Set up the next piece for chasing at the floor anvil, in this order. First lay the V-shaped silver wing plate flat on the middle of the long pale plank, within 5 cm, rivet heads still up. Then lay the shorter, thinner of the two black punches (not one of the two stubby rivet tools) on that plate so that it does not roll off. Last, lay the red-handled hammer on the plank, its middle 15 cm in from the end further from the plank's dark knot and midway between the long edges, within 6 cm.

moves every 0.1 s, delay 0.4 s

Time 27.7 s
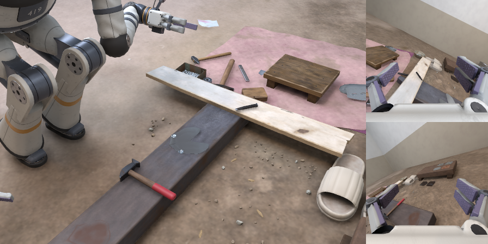C539 R418656362600507495493535407120e361586378 L509647563592507461467459415120e451638518

hold
L501501499502502499500e496501502
L504503497505504499493e490503506
L507507494510509498500e488504512
L511510491515513497487e486505519
L514512490519516496500e482506526
L516513489522518495486e479506532
L515515488523520495500e479504537
L515515487523520495495e488502536
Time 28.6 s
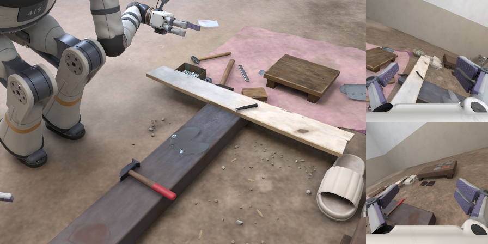C539 R418656362600507495493535407120e361586378 L511648562588509454459468415119e448639521

L515516487523520495500e500500530
L516515488523519495494
L516515489523519495500
L517515489524519495494
L517515489524520495500
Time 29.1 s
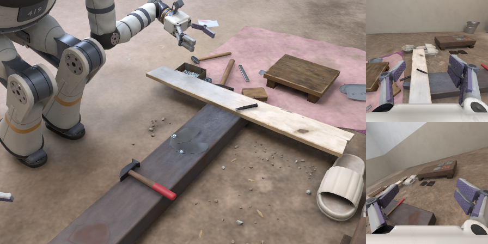C539 R418656362600507495493535407120e361586378 L518655556573522435433500426096e440642537

L517515489524520496495
L516515490523519496500
L516515490523519495494
L517514489523519494500
L517514489523519495494
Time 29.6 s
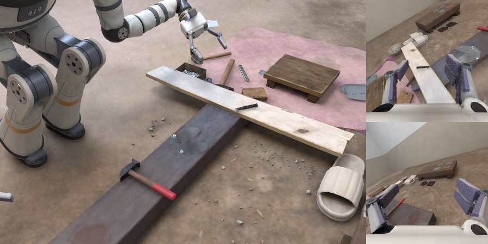C539 R418656362600507495493535407120e361586378 L527663550551544426414531459084e447641547

L517514489524519495500
L517515490523520495495
L517515490523520494500
L517514491523519494494
L517514490523519494500e520497487
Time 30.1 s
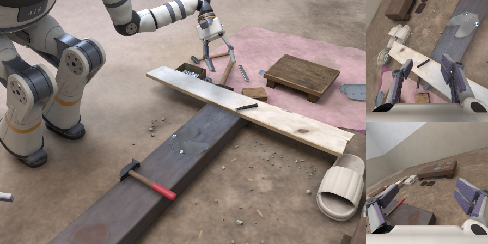C539 R418656362600507495493535407120e361586378 L535670544531569435411546505066e456638554

L517514490523519495495e521498473
L517514489523519495500e520498467
L517514489523519495494e516497467
L518514489523519494500e514497467
L518514489523520494497e511497466
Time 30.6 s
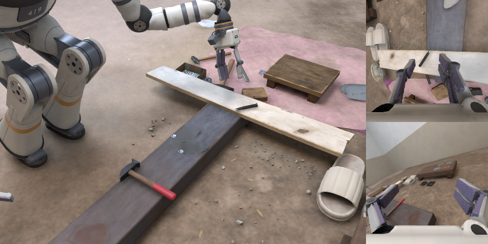C539 R418656362600507495493535407120e361586378 L545679539519590461428540557052e466635554

L517517490522518495500e510496470
L517523492518515496500e509495475
L514526494513510497500e508494480
L508524497e506495485
L504516499e503496490
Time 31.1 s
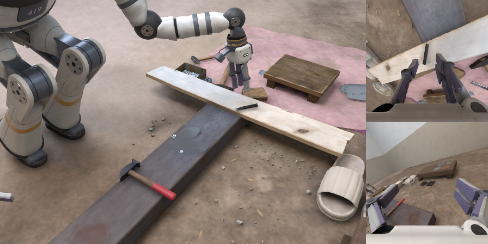C539 R418656362600507495493535407120e361586378 L553686534519598489454519587040e475633539

L501508500
L500502499500500499500
hold
hold
hold
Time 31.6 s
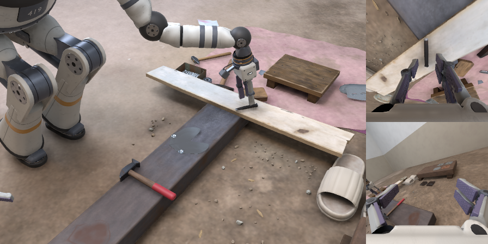C539 R418656362600507495493535407120e361586378 L559696532522598504468503595040e479630530

L499502500
L500504500
L500505500e501498495
L500505500e502498493
L500505499500501500500e501499495
L500505500
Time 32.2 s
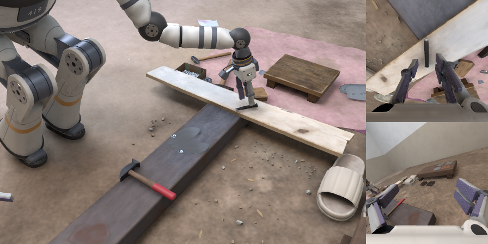C539 R418656362600507495493535407120e361586378 L559697532523597504468503595040e479631529

L500505500
L500506500
L500505500e502498496
L500505500e502497494
L500505499500501500500e502498495
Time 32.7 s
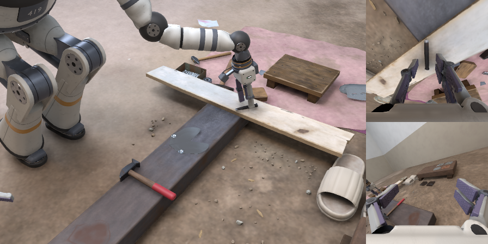C539 R418656362600507495493535407120e361586378 L559700532522597504469503595040e480630528

L500506499
L499506500
L500505500
L500500500
hold
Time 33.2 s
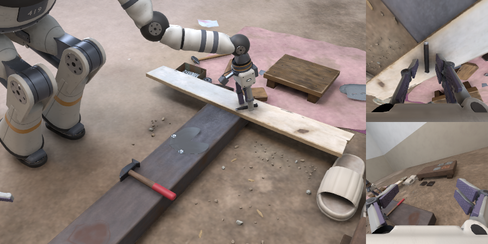C539 R418656362600507495493535407120e361586378 L559703532522597504470503595040e481629526

hold
hold
hold
hold
hold
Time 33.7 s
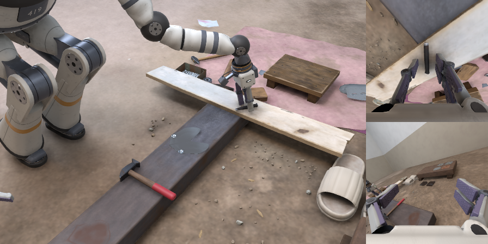C539 R418656362600507495493535407120e361586378 L559703532522597504470503595040e481629526

L500500500500500500460
hold
L500502500
hold
hold
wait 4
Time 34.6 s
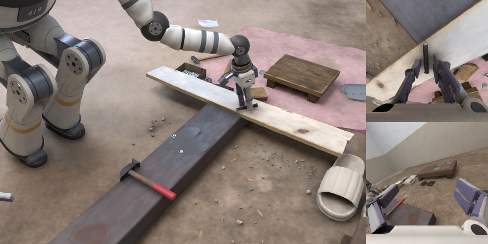C539 R418656362600507495493535407120e361586378 L559703532522597504470503595017e481629526

L500493500
L498486502
L488484512
L476488523
L466494532e465519512
L462498536e463519523
L459501539e460517531
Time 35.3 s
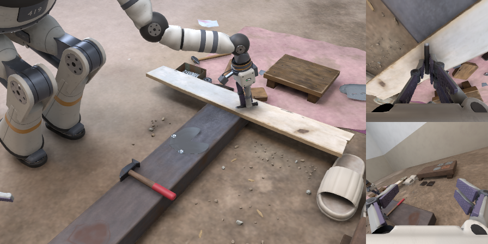C539 R418656362600507495493535407120e361586378 L559702532523597504470503595010e480630526

L459501540e460513535
L459501539e461509535
L462502536e464505532
L472507527e474501524
L484513517e485500515
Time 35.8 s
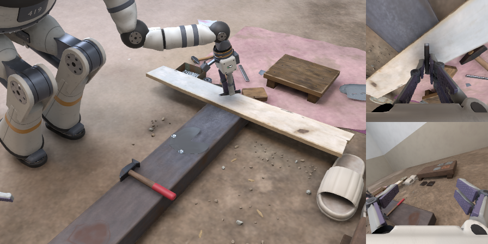C539 R418656362600507495493535407120e361586378 L542697547523597504470503595010e463638533

L493514507e495500507
L497511502500500500514
hold
hold
L501499500
